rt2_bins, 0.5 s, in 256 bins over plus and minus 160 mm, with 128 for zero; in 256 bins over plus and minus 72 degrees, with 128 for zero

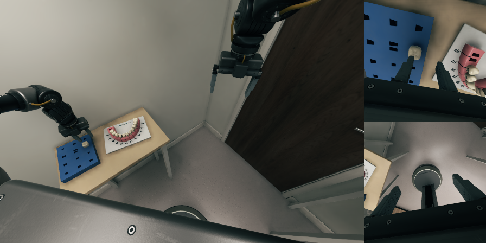R 520 -84 423, 0 0 -100, 0 -100 0, 110. L 412 611 95, -1 0 -100, 70 -71 -1, 47. Base. Camera 125 15 702, 63 11 -77, 18 -98 0

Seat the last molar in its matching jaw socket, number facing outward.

0 128 128 128 128 128 128 0 119 137 124 128 128 130 146 128 128 128
